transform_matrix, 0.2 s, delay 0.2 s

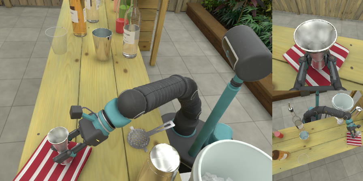R 294 754 1005, 47 74 -48, 84 -54 0, 26. Camera 29 889 1499, 31 -65 -69, -85 -52 10
matrix: 0.261 0.841 0.474 0.294 0.404 -0.541 0.738 0.754 0.877 -0.001 -0.481 1.005; gripper: 0.026

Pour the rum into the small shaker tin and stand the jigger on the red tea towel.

matrix: 0.261 0.841 0.474 0.294 0.403 -0.541 0.738 0.755 0.877 -0.002 -0.481 1.005; gripper: 0.058
